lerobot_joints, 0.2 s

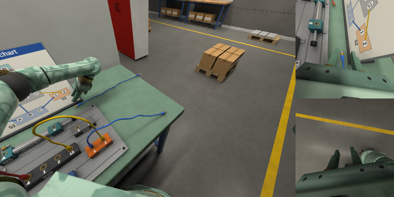R joints 118 78 -108 133 141 -144 -150, 328 -409 178, -7 -41 -91, -98 18 0, 34. L joints 86 49 -96 69 132 -154 35, 452 501 72, -48 54 -69, 75 66 -1, 37. Torso joints 345. Base. Head 12 47. Camera 141 17 500, 66 14 -74, 21 -98 0
{"right_j1.pos": 118.3, "right_j2.pos": 77.8, "right_j3.pos": -108.5, "right_j4.pos": 133.0, "right_j5.pos": 141.2, "right_j6.pos": -144.4, "right_j7.pos": -150.1, "right_grip.pos": 31, "left_j1.pos": 85.5, "left_j2.pos": 49.0, "left_j3.pos": -96.3, "left_j4.pos": 69.0, "left_j5.pos": 131.6, "left_j6.pos": -153.6, "left_j7.pos": 34.8, "left_grip.pos": 33, "t1.pos": 344.7, "forward.pos": 0.0, "left.pos": 0.0, "turn_left.pos": 0.0, "pan.pos": 12.0, "tilt.pos": 47.3}

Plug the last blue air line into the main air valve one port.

{"right_j1.pos": 118.2, "right_j2.pos": 77.8, "right_j3.pos": -108.4, "right_j4.pos": 132.9, "right_j5.pos": 141.2, "right_j6.pos": -144.4, "right_j7.pos": -150.2, "right_grip.pos": 31, "left_j1.pos": 84.3, "left_j2.pos": 47.6, "left_j3.pos": -98.0, "left_j4.pos": 66.1, "left_j5.pos": 127.8, "left_j6.pos": -147.8, "left_j7.pos": 31.0, "left_grip.pos": 18, "t1.pos": 344.7, "forward.pos": 0.0, "left.pos": 0.0, "turn_left.pos": 0.0, "pan.pos": 11.9, "tilt.pos": 47.3}
